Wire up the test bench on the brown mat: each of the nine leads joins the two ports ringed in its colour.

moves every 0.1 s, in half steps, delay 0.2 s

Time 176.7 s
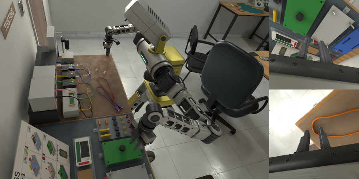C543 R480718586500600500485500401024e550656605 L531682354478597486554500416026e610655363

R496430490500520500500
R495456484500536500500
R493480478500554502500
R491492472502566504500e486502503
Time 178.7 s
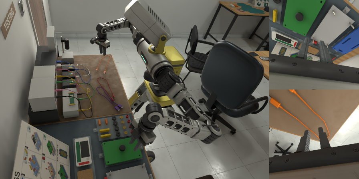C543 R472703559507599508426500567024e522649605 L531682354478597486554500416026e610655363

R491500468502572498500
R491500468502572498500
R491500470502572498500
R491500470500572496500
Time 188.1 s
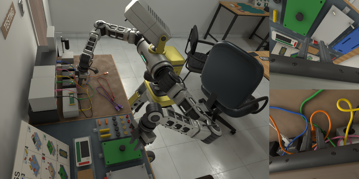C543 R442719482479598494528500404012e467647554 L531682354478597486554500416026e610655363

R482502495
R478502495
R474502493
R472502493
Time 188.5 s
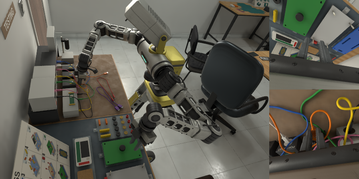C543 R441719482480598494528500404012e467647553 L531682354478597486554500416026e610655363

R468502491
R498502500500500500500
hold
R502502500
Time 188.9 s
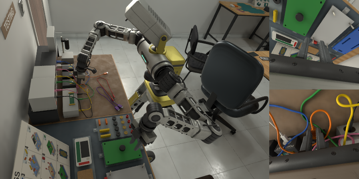C543 R440719481482598495528500404012e467647552 L531682354478596486554500416026e610655363

hold
hold
hold
R502502500500500498512
hold
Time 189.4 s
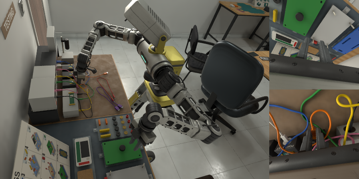C543 R440719481481598495528500404012e467647552 L531682354478597486554500416026e610655363

hold
hold
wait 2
R506486502
R512468504500502500504
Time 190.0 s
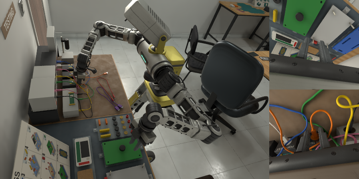C543 R441719481482598495528500404024e467647552 L531682354478597486554500416026e610655363

R512450504500514502500
R512440504500528502500
R508434502500544502500
R504434502500556504500
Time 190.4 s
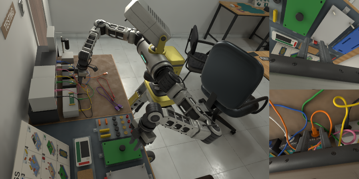C543 R443711482481598496522500402028e467643554 L531682354478597486554500416026e610655363

R502438502500560504500
R504444504500562504500
R510456512502564504500
R519468521502566504500e502472490
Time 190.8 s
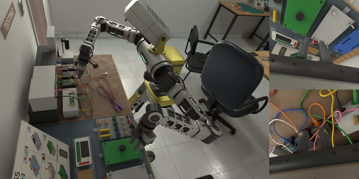C543 R444698482478598504482500402028e467637551 L531682354478597486554500416026e610655363

R527484531502566504500e504478500
R533498537504564504500e502494508
R538512543504562504500e503506514
R542518544504560504500e503508518
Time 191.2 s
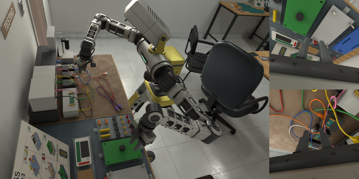C543 R448692486479597514443500418028e467633550 L531682354478597486554500416026e610655363

R544520546504560502500e505508520
R542518546504562502500
R542520546504562502500
R542520546504560500500
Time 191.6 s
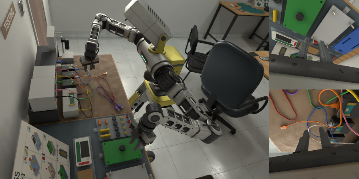C543 R456695496486596525413500450028e468634554 L531682354478597486554500416026e610654363

R544520546504560500500
R544520544506560500500
R544520544506560500500
R542518546504560500500
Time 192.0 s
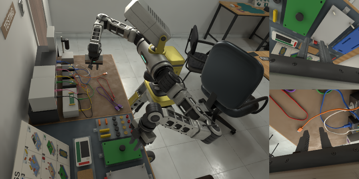C543 R466700507499595531400500498028e470638562 L531682354478597486554500416026e610655363

R542518546504562498500e524506549
R542522544504560498500
R531528535504558498500
R523532525504554498500
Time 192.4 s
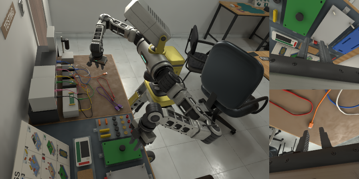C543 R474703515513594532407500537028e474640569 L531682354478597486554500416026e610655363

R510530512504540498500
R504522504502524498500
R500512500500512500500
R500504500500504500500
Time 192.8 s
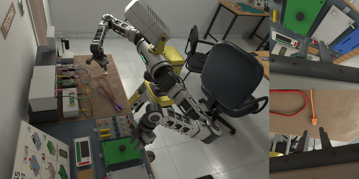C543 R480709521525593527427500568028e478643576 L531682354478597486554500416026e610655363

hold
hold
R500512504500500500500
R502528508500502500500
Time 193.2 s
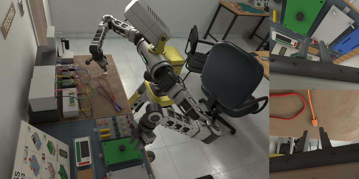C543 R480711521527593526431500572028e478644576 L531682354478597486554500416026e610655363

R502542508500504500500
R502546508
R502540506
R500530502
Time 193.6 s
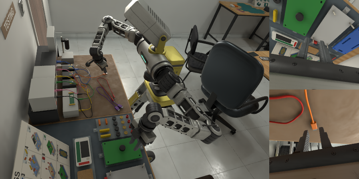C543 R480717522528593526432500573028e478646576 L531682354478597486554500416026e610655363

R500518500
hold
R500500500
hold
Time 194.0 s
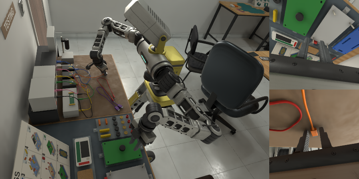C543 R480723523528593526432500573028e478649576 L531682354478597486554500416026e610655363

R500498500500502500472
R500500500
hold
hold
hold
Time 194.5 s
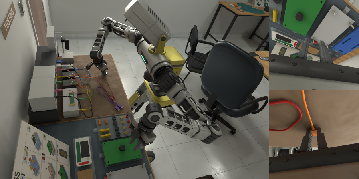C543 R480723523528593525433500574015e478649576 L531682354478597486554500416026e610655363

hold
R500484500500498500500
R498466500500494500500
R494460506500482500500
R488464512500466500500e500480502
R483470521500448500500e502478502
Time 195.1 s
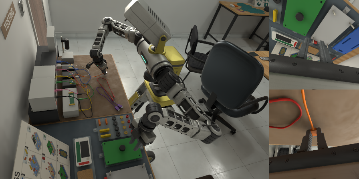C543 R480720523527593526431500573015e478648577 L531682354478597486554500416026e610655363

R479472525500436500500
R477474527500432500500
R477474527500430500500
R477474527500430500500
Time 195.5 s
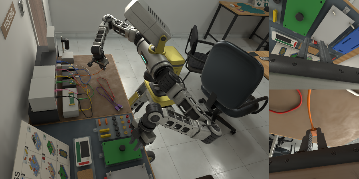C543 R476712527515593534408500539015e480643578 L531682354478597486554500416026e610655363

R473472523500430500500
R467472517500432500500
R461472514500432500500e523484523
R454472508500432500500
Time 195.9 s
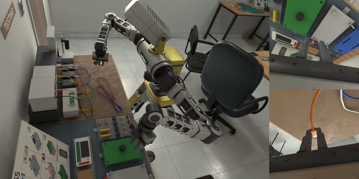C543 R472707532498593537400500495015e483641582 L531682354478597486554500416026e610655363

R450474502500434500500
R446474498502434500500
R444472498502434500500
R444472498500434500500
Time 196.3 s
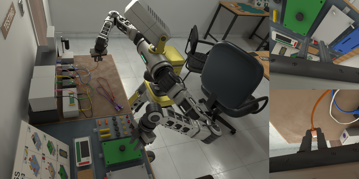C543 R461700534479593531417500444015e488639587 L531682354478597486554500416026e610655363

R446472498500434500500
R442474494500434500500
R438476490500436500500
R429478485500440500500
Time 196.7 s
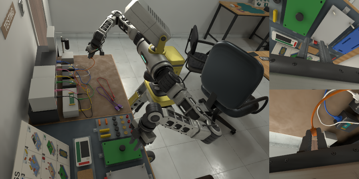C543 R450695534468593520448500415015e492639591 L531682354478597486554500416026e610655363

R423482475500442500500e485484487
R415488465500446500500
R408490462500452502500
R408494460500456502500
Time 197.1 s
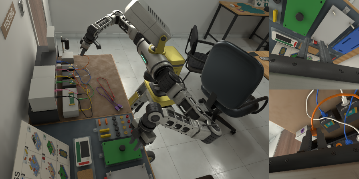C543 R436691530463593504490500401015e492638591 L531682354478597486554500416026e610655363

R410500459500462500500
R423510465500474500500
R437518474500484500500
R453522484
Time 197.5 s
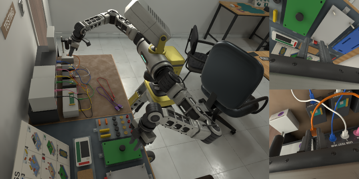C543 R414689521464593491524500403015e481636579 L531682354478597486554500416026e610655363

R463520487
R480512493
hold
hold
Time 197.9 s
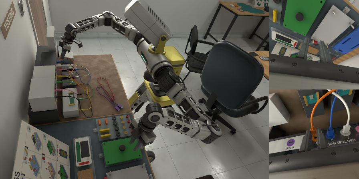C543 R405693518465593489529500404015e477637574 L531682354478597486554500416026e610655363

hold
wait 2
R502500502
hold
hold
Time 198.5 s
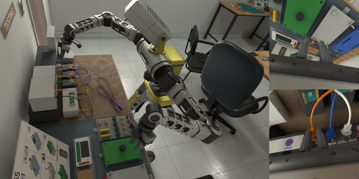C543 R404694518464593489529500404015e476637573 L531682354478597486554500416026e610655363

hold
R498502500
R496502498500500502500
R492502496
R490500496
R490500496
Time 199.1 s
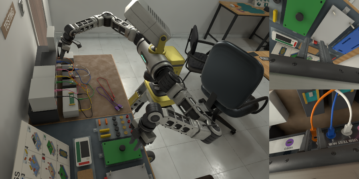C543 R404694518464593489529500404015e476637573 L531682354478597486554500416026e610655363

R486502497
R484502497
R480502495498500502500
R478502495
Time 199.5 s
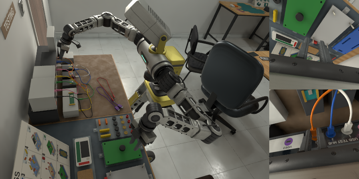C543 R403694517465593490528500404015e475637571 L531682354478597486554500416026e610655363

R474502493
R472502493
R496504500500500500500
hold
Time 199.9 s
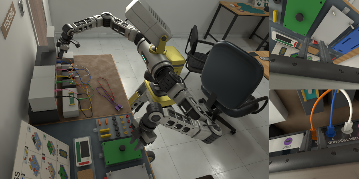C543 R402693517466594490528500404015e474637569 L532682354478596486554500416026e610655363

R504504500
hold
R502504500 L498500500
hold
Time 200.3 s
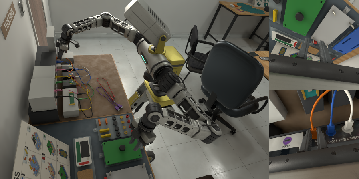C543 R402693517466593490529500404015e474637570 L531682354478597486554500416026e610655363

R500500500500500500500
hold
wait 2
R500500500500500500512
hold
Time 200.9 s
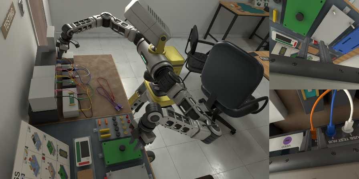C543 R402694517465593490529500404015e475637570 L531682354478597486554500416026e610655363

hold
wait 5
R500500500500500498500
R498500498
hold
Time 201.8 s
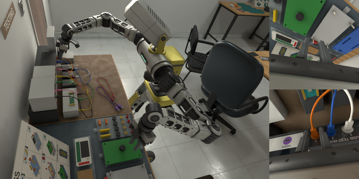C543 R402694517466593490529500404027e475637570 L531682354478597486554500416026e610655363

R500500500
hold
L500500500500500500496
R506490502 L492504510500496500500
R514480503 L483508523500490500500
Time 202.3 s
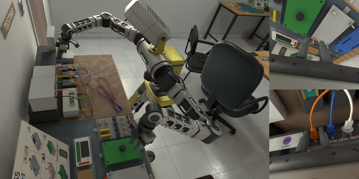C543 R401693517466594490529500404027e474637570 L531682354478597486554500416026e610655363

R534470509500504498500 L464512543500482500500
R555466512500506498500 L444518562500474500500
R579472517502508496500 L431524577500468500500
R601484520502512494500 L427526585502464498500
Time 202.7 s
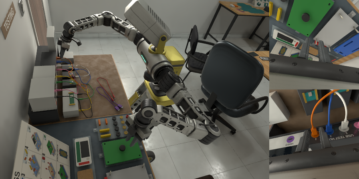C543 R407689518467594490527500404027e476636572 L525684360480597484562500422022e607652361

R611490522502514494500 L429526587502462500500
R613490522502514494500 L434528591502462500500e365450483
R615490521502514492500 L444528596502462500500
R613490522500514492500 L452526600502460500500
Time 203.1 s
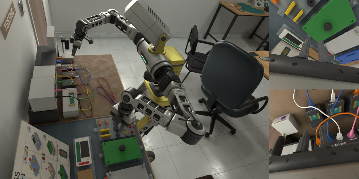C543 R428685522469595494519500402027e485635583 L510689378485597480580500440022e584642353

R609492520500514492500 L466526605502460502500
R601492518502514494500 L476526607502462502500
R577494513502510494500 L488526611502462500500e376488549
R550498508500506496500 L496526612502462500500e380492563
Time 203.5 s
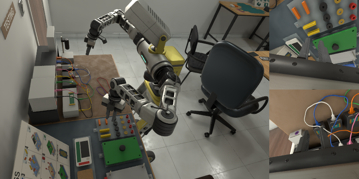C543 R451683526472596497509500400027e495637593 L501695400492597477594500465022e554634355

R524500505 L500528614500464500500e385502573
R508500502500502498500 L502526614502464502500e395506582
L502526612502464502500
R500500500 L502526612502462500500
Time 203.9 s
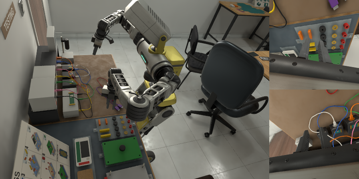C543 R460682528474596499505500400027e500639596 L501701424498597476600499491022e528633368

L502526614502462500500
L502526614502464502500
L504526610502466502500
L504524604502466500500
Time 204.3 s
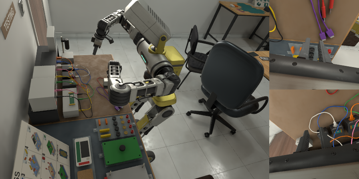C543 R460682528474597499504500400027e499639596 L501707451505597477598500522022e506638394

L501520580502474500500
L500512552502482502500
L501506526
hold
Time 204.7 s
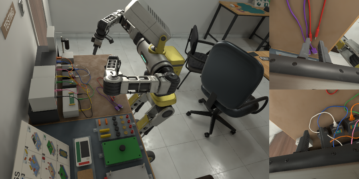C543 R460682528474597499504500400027e499639596 L502711467509597479592500539022e501642407

L500500500500500500500
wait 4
L498500498
hold
hold
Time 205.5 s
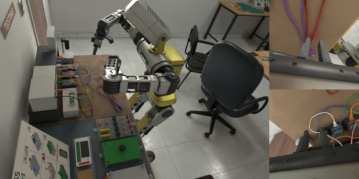C543 R460682528474597499504500400027e499639596 L502712469509597479591500541022e500643410

hold
L504514498500500500494
L506528496
L506542496
L506546496502500500500
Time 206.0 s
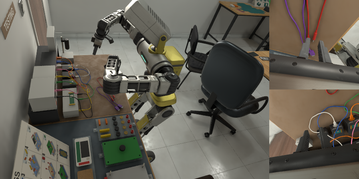C543 R460682528474597499504500400027e499639596 L502712469509597479591500541021e500643410

L504542498
L502532498
L500518500
hold
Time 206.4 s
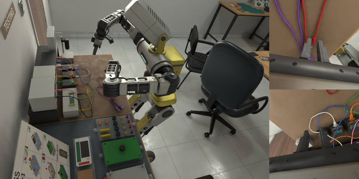C543 R460682528474597499504500400027e499639596 L503721468509598480591500541016e500648410

hold
hold
L500498500500502500484
hold
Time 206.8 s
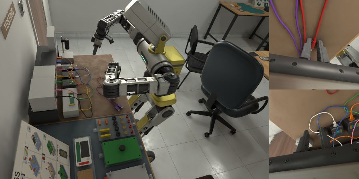C543 R460682528474597499504500400027e499639596 L503724468509598480591500541016e500650410

L500500500
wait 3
L500484500
L500464500500504500500
L498442498500518500500
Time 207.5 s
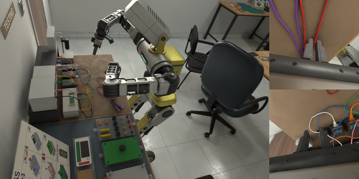C543 R460682528474597499504500400027e499639596 L503724468509598480591500540009e500650410

L496432496500532500500
L479434485500544500500
L461446472498552498500
L444458458498554498500
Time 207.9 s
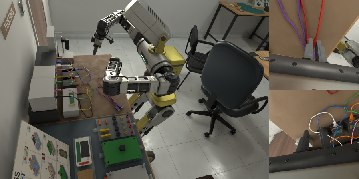C543 R460682528474597499504500400027e499639596 L502711468505598479597500525009e501641408

L436468452500552500500
L432472451500552500500
L432472451500552500500
L432472451500554500500
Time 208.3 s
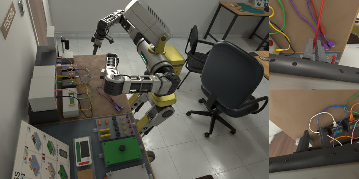C543 R460682528474597499504500400027e499639596 L492703460499598478600499491009e503637402

L432472449500554500500
L434478451500554502500
L436488454500556502500
L444510462498558500500
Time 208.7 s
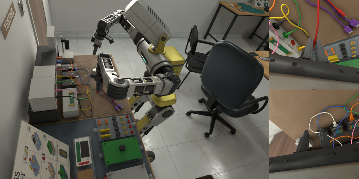C543 R460682528474597499504500400027e499639596 L477697449491598480589499454009e507634393

L455536472498560500500
L467560481500558500500
L478574489500554500500
L484576495500546500500
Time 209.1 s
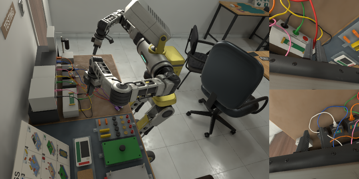C543 R460682528474597499504500400027e500639596 L466699441483598486563499422009e510636387

L486568497500538500500
L486552495500522500500e498522502
L488538496e496514506
L492520498500502500500
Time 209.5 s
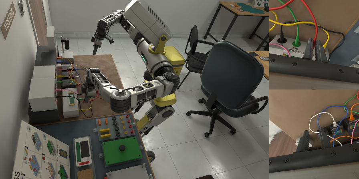C543 R460682528474597499504500400027e499639596 L461714440480598492533499405009e511644385

hold
hold
hold
hold
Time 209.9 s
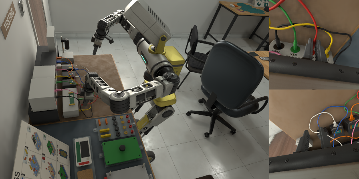C543 R460682528474597499504500400027e499639596 L460720439479598493529500404009e510646385

hold
L496500498
L492500498
L490500498
L490500498
L488500496500500502500
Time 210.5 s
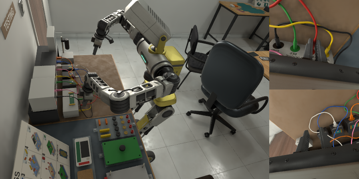C543 R460682528474597499504500400027e499639596 L459720439479598493529499404009e510646386

L486500493
L486500493
L484500491
L484500491
